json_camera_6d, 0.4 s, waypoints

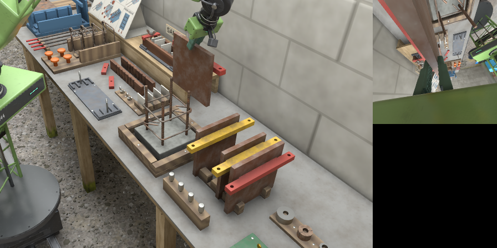R 18 -260 1282, -32 45 84, -81 33 -49, 14. Base. Camera 950, 5 -79 -61
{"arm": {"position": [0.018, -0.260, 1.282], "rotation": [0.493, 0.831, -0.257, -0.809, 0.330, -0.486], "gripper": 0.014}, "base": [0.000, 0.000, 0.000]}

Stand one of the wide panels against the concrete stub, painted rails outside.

{"arm": {"position": [0.012, -0.179, 1.344], "rotation": [0.495, 0.832, -0.249, -0.805, 0.332, -0.491], "gripper": 0.000}, "base": [0.000, 0.000, 0.000]}
